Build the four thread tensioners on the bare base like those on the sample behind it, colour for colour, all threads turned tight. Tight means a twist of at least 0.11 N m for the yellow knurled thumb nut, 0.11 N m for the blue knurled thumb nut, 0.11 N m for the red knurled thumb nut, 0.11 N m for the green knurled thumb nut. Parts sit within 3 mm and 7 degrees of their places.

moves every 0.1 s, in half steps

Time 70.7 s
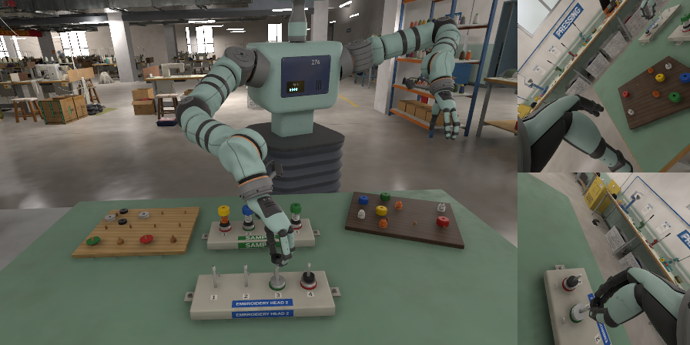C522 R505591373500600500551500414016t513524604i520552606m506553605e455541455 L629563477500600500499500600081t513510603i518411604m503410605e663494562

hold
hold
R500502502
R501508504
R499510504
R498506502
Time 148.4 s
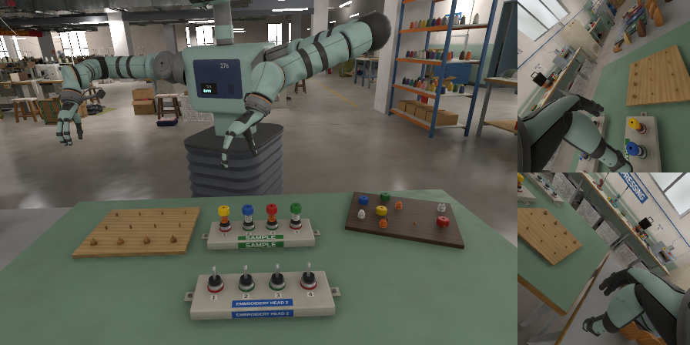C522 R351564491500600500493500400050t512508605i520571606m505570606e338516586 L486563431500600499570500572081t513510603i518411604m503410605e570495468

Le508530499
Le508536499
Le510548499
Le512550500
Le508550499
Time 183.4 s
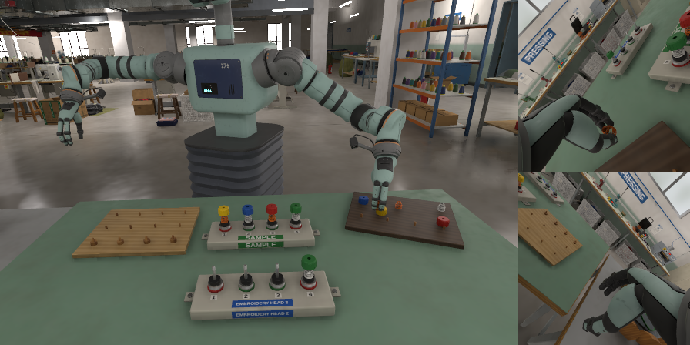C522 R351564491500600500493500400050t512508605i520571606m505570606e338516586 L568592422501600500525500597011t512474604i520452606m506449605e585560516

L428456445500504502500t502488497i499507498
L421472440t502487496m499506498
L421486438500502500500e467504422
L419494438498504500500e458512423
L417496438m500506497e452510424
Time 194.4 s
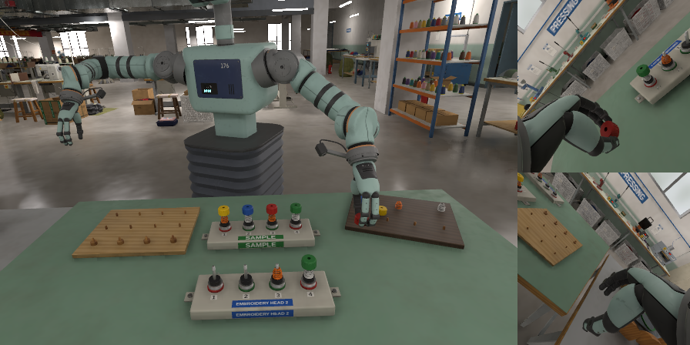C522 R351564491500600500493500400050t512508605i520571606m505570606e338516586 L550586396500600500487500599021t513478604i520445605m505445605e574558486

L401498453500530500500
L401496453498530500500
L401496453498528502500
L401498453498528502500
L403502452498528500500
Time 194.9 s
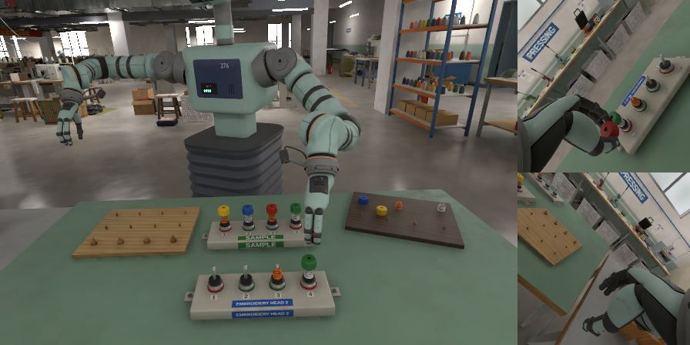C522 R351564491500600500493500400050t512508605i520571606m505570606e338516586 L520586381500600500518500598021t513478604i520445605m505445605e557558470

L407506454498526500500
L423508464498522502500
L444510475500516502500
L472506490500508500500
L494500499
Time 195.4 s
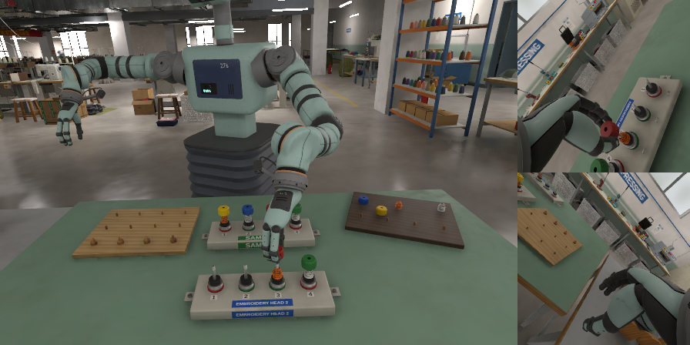C522 R351564491500600500493500400050t512508605i520571606m505570606e338515586 L504589373501600501532499595021t513478604i520445605m505445605e543556461

hold
L502496502498500502500
hold
hold
L502508502
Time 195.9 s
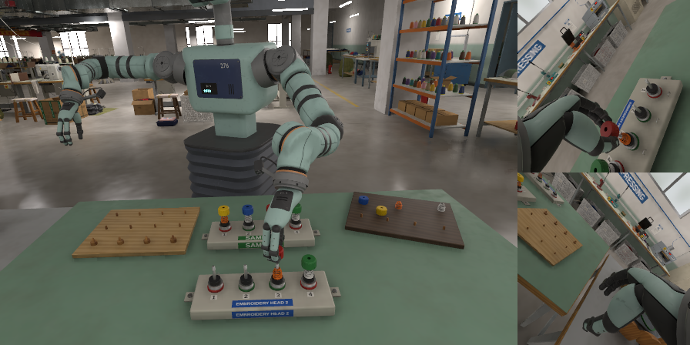C522 R351564491500600500493500400050t512508605i520571606m505570606e338515586 L504589373500600500532500595021t513478604i520445605m505445605e543556461

L502516502
L502512502
L502508502
L502506502
L502504502
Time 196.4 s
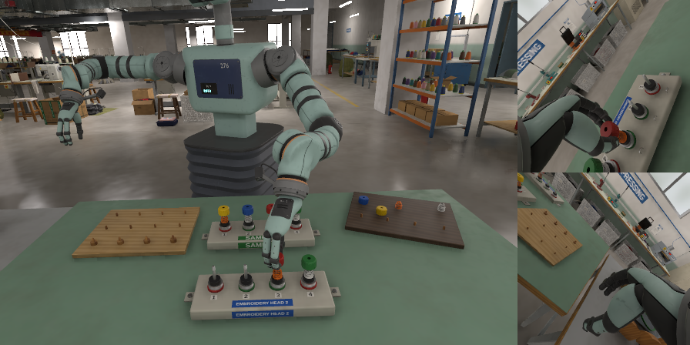C522 R351564491500600500493500400050t512508605i520571606m505570606e338515586 L505593373500600500532500595021t513478604i520445605m505445605e542557462

L502504502
L502504502
hold
L500498502t503487497
hold
hold
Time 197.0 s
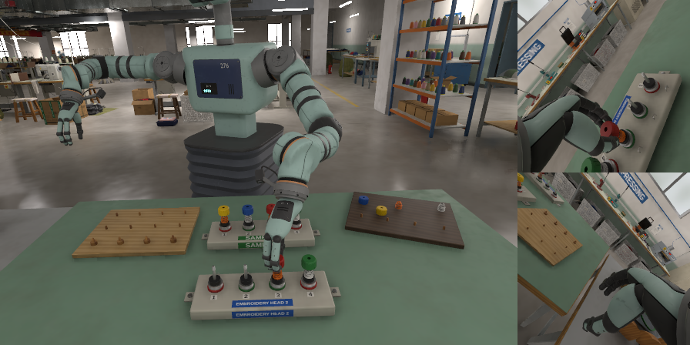C522 R351564491500600500493500400050t512508605i520571606m505570606e338515586 L505594373500600500532500595021t513479604i520445605m505445605e542558462

L485496522500494500500t501494499i499503499m500503499
L471494542500488500500t499500500i500501500m500501500
L480492549500486500500t500504500i500499500m500503499
L504492546502484500500t499506500i501496500m500505498
L533494534502484500500t500505500i500496500m499504498
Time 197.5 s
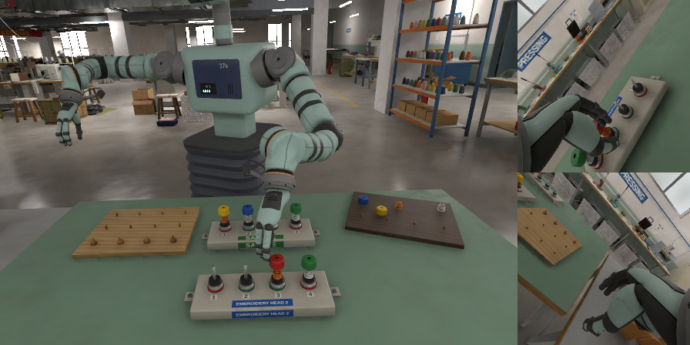C522 R351564491500600500493500400050t512508605i520571606m505570606e338515587 L501592382500600500521500598025t513480604i520444605m507440606e545562466

L550496516500484500500t500504500i500496500m499502498
L552502493500484500500t500506500i500493500m499493500
L539504477502484500500i500494500m499491500
L514502472502484500500i500493501m499492501
L488502471500484500500i500490501m500498500
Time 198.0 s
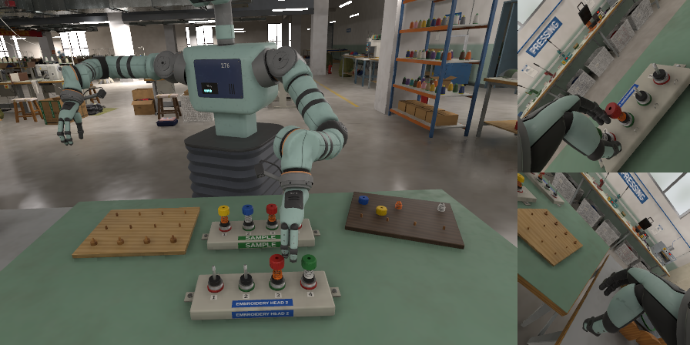C522 R352564491500600500493500400050t512508605i520571606m505570606e338516586 L511592379500600500506500600034t513486604i519445604m505434605e547562467

L463502479500484498500i501487502
L444500489500486500500i502485502
L434498507500488500500i503490501
L448496521500486500500i502500500
L476494533500486500500i501505500m501507500
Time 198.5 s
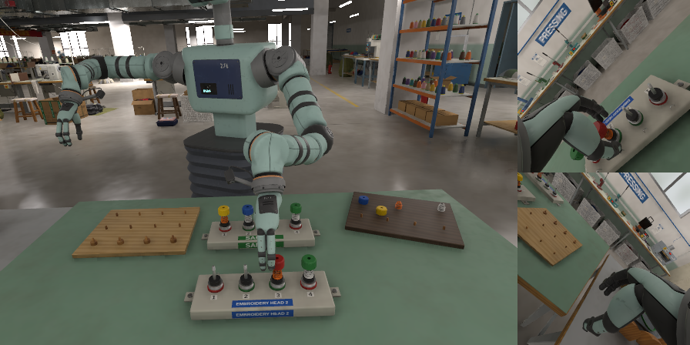C522 R351564490500600500493500400050t512508605i520571606m505570606e338516586 L499593378500600500492500600045t513486604i520429606m506429605e537563464

L507494537500486500500i500506500m500509500
L532496528500486500500m499509499
L550498516500484500500i500503500m498509499
L558502498500482498500m496503499
L542506480502482500500
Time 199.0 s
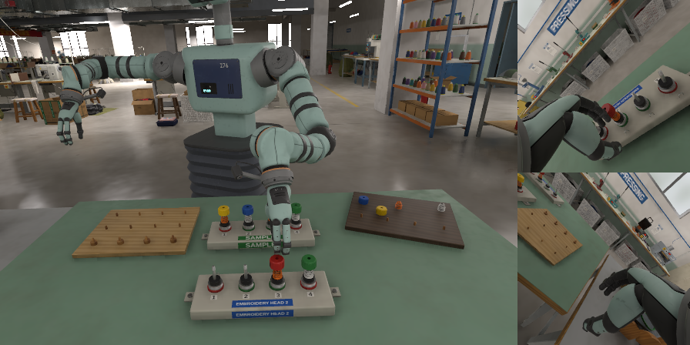C522 R351564492500600500493500400050t512508605i520571606m505570606e338515586 L507592383500600499479501598033t513486604i520442605m505440604e540566468

L514504468502482500500i500494500m499497500
L485502466502484500500i500491501m500496501
L458500471500486500500i501489501
L441498482500486500500i502491501
L445498499500486500500i502500500m500499500
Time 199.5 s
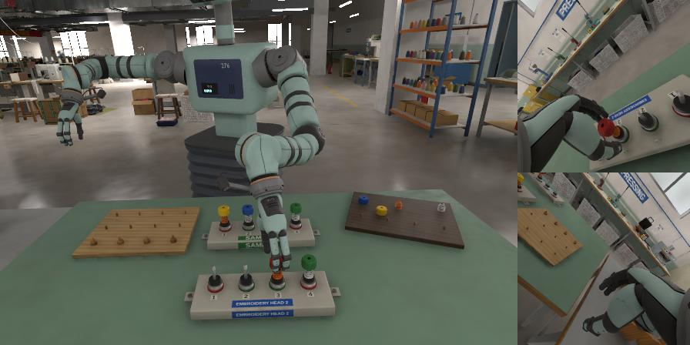C522 R351564490500600500493500400050t512508605i520571606m505570606e338516586 L501593375500600500463500593044t513486604i519430606m505430606e530562462

L458496518500486500500i501503500
L484496532500486500500i500504500m501508499
L511496539500486500500i500504500m500510499
L535498534500484500500m498510498
L552500523500482500500m497507499
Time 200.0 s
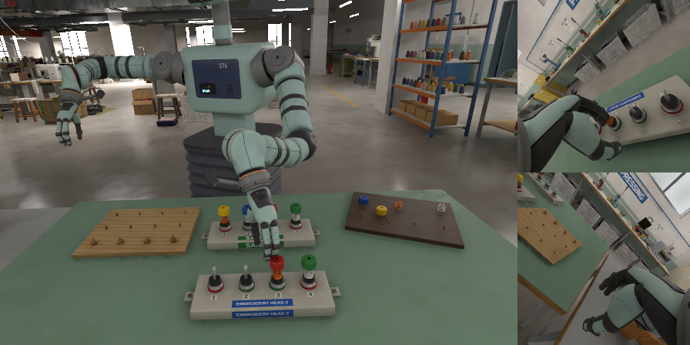C522 R350564491500600500493500400050t512508605i520571606m505570606e338515587 L500593383500600499452500588035t513486604i520437605m507440604e527567465

L549504504500482500500m498500500
L536504483502484500500m499498500
L510504466502490500500i500492501m499496501
L485502460i501490501
L461500465i502490501
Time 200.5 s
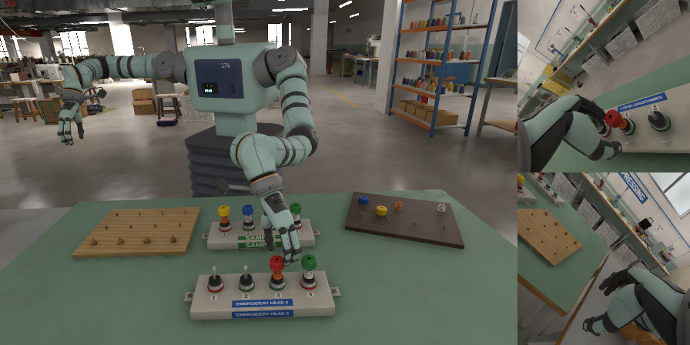C522 R352564491500600500493500400050t512508605i520571606m505570606e338516586 L506593378500600500443500582039t513486604i517433606m505436605e526564463

L448498475i504497500
L462496489i502502500
Li501504500m501507499
Li500504500m501507499
Lm501508499
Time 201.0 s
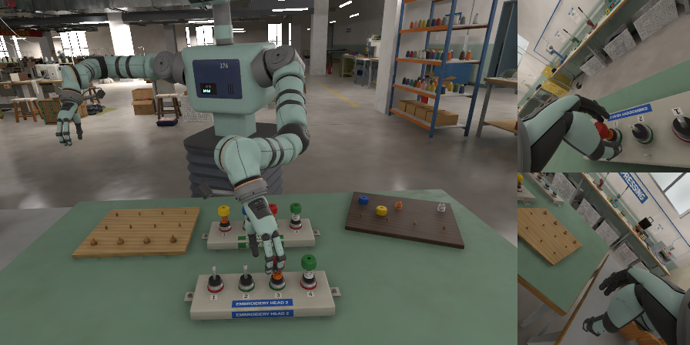C522 R351564491500600500493500400050t512508605i520571606m505570606e338515586 L498594374500600500444500583042t513486604i521434606m506430606e520561460

L499496506i499502500m500510498
L490496513m499511498
L481496525m498512498
L495496539m498513497e510522517
L514494547m497515497
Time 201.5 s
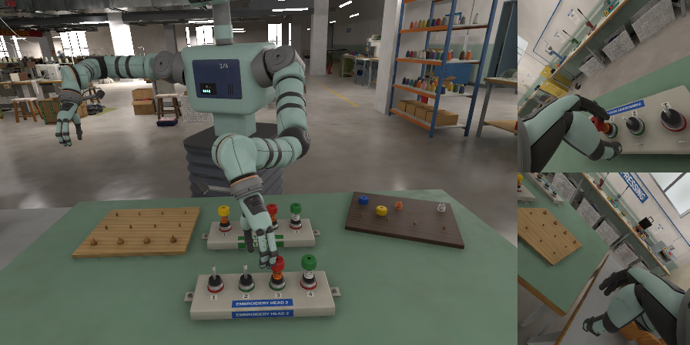C522 R351564490500600500493500400050t512508605i520571606m505570606e338515587 L496594378499600499445500583042t513486604i520435606m509429606e521564462

L511484535502492498500m496516496
L500474518502486498500m494516496
L505474495500490500500m497503499
L525484473m500494502
L539500459m500492503
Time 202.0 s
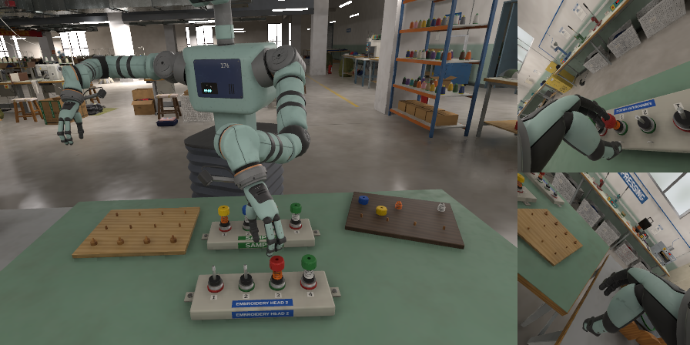C522 R351564491500600500493500400050t512508605i520571606m505570606e338515586 L500589378500600500440500580036t513486604i520436606m505440604e520563462

L543516458m501494502
L531522476
L514524496m500496501
L506522503m500491503
Lm500489505
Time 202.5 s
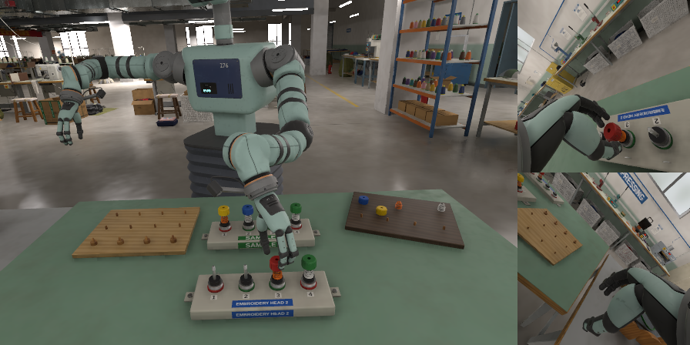C522 R351564492500600500493500400050t512508605i520571606m505570606e338515586 L504592374501600499440502580035t513486604i520436606m506442601e523559459

L506520501m500489505
Lm500488506
L506522501t500497501i500504500m500494506
L508530501t500495501i500506500m500498505
L508538503504498503500t500495500i500506499m500498504
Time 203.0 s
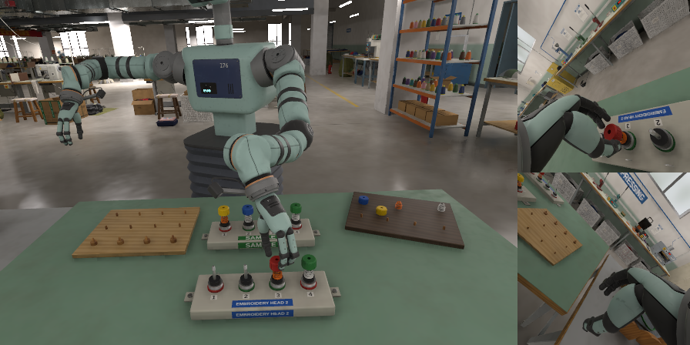C522 R351564491500600500493500400050t512508605i520571606m505570606e338516586 L504592373501600498440502580030t513484605i520439606m506445600e523559459

L507538505t500494500i500506500m500498505
L505536505504502501500t500494500i500505500
Lt500499500i500505500m500496507
L503534508504502503500i500506500
L505534507504506503500i500506500
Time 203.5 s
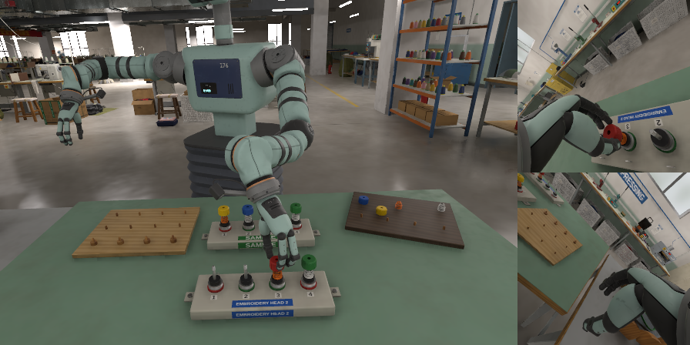C522 R351564491500600500493500400050t512508605i520571606m505570606e338516586 L505593372501600498441502581023t513482605i520447606m506447598e523559459

L503534508504514501500i500500499
L503532508504540501500
L503532508506566503500m500495508e567514517
L503532508506578503500m500495508e573506517
L501532508504582501500i500499500e561500516
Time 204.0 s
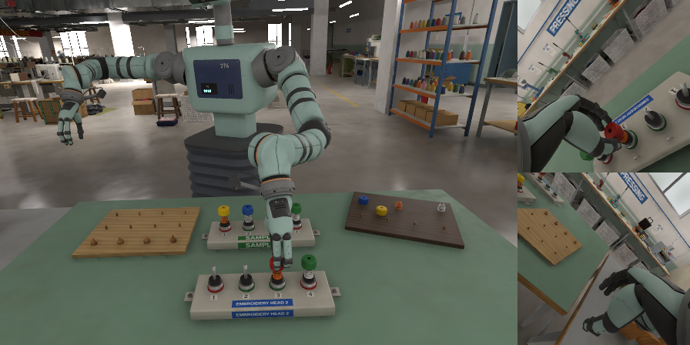C522 R351564492500600500493500400050t512508605i520571606m505570606e338516586 L506593373501600499488501599022t513482605i520445605m505450597e535560461

L499532506504582501500
L499530506504582501500m501493509
L499530506504582501500m501493509
L497530506504582501500i500501500m501493509
L495530509504582499500i500501500
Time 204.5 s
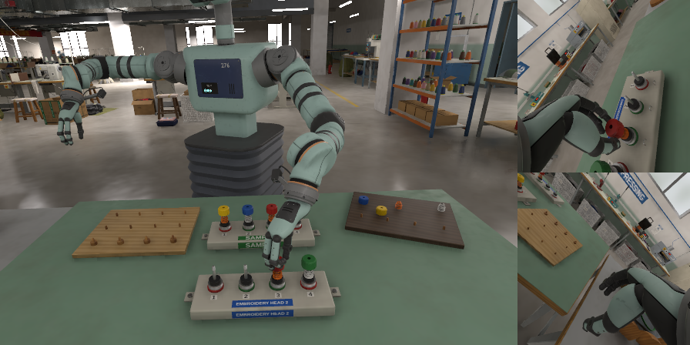C522 R351564491500600500493500400050t512508605i520571606m505570606e338516586 L506593372500600498560502580020t513481605i520442606m504456595e543554460

L493528511504576499500m501491510
L491528511504548499500m501491510
L492524513504520499500m501490511
L494522515504506497500m501489512
L494524517m501490511
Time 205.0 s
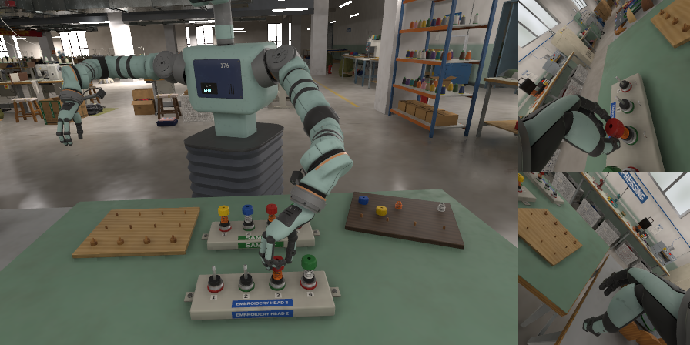C522 R351564491500600500493500400050t512508605i520571606m505570606e338516586 L506594371500600499580501560017t513481605i520442606m504461595e538549455

Lm501490511
Lm501490510
Lm501490510
Lm501491510
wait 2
Lm501491510
hold
Li500498500m501476510
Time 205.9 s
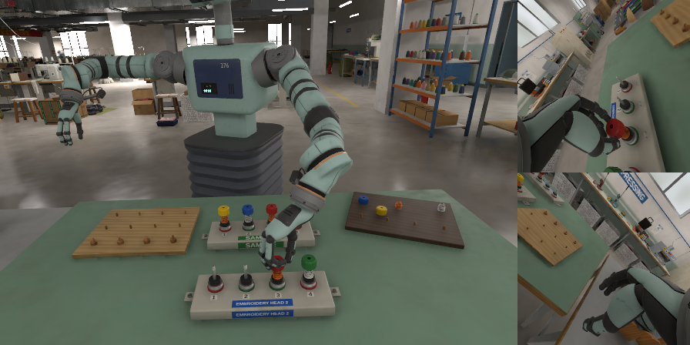C522 R351564491500600500493500400050t512508605i520571606m505570606e338515586 L506593371500600499580501559016t513481605i520442606m504462596e538549455

L496526519t500505500i500492500m502465510
L494524517i499491499m502462509
L492522513i499493499m502460510
Lm502459509
Lm503458509
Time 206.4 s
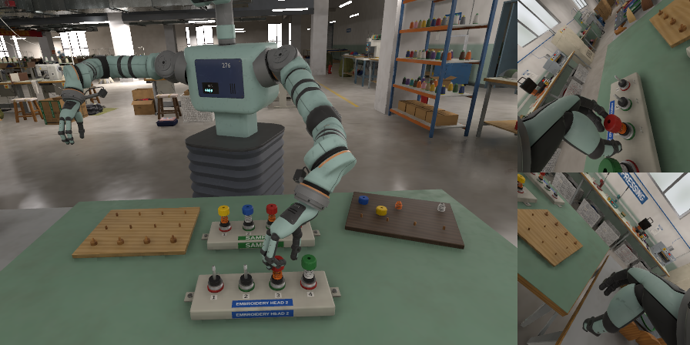C522 R352563491499600500493500400050t512508605i520571606m505570606e338516586 L508593373500600499580501560032t513485605i520432605m504450597e539549456

L481526507504498499500i500501500m503456508
L481528507504486499500i500502500m503456506
L492506501502464498500i500503501m500500501
L501496506500434498500m499522501
L505494509500414500500m499525500e520532526
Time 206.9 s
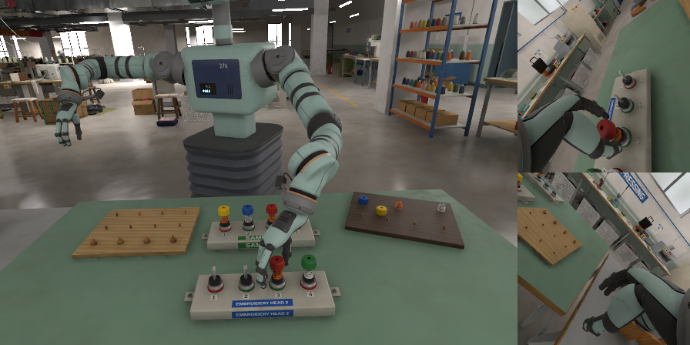C522 R350564490500600500493500400050t512508605i520571606m505570606e338515586 L505598372501600501566499575049t513486605i519434605m507415606e543554460

L505496507500406502500m499515499
L500498502500404500500
L496500499500404498500
L496500499500404500500
L498498500500404500500
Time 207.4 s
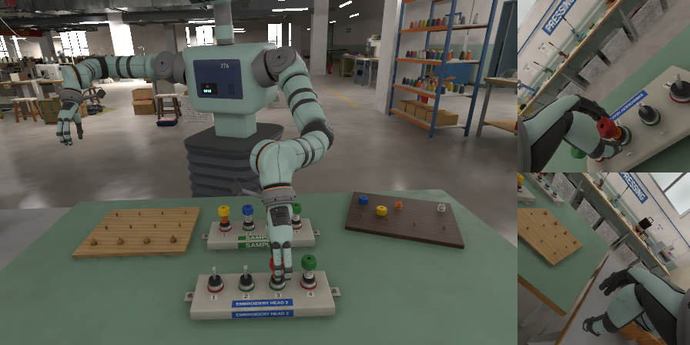C522 R351564491500600500493500400050t512508605i520571606m505570606e338516586 L505597373499600501474499596038t513486605i519435606m505435606e535560461

L501496504500418498500
L501496506500456498500
hold
hold
L502500502
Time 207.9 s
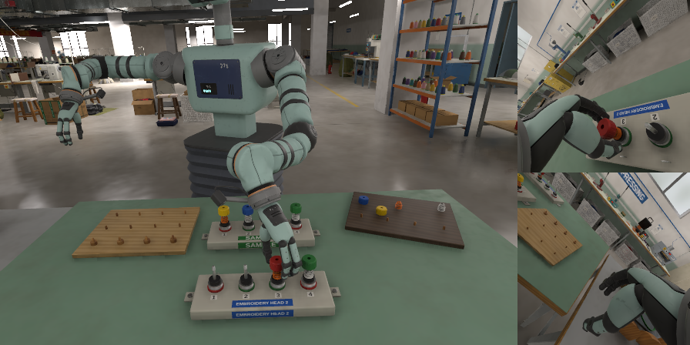C522 R351564491500600500493500400050t512508605i520571606m505570606e338515586 L505597373499600500440500580038t513486605i519435606m505435606e525560460

L502498502t500496500i501506500m500505500
L500492502500498500500
L500490502t500495500i500507500m500506500
L500492502500502500500t500495500i500507500m500506500
Lt500495500i500507500m500506500
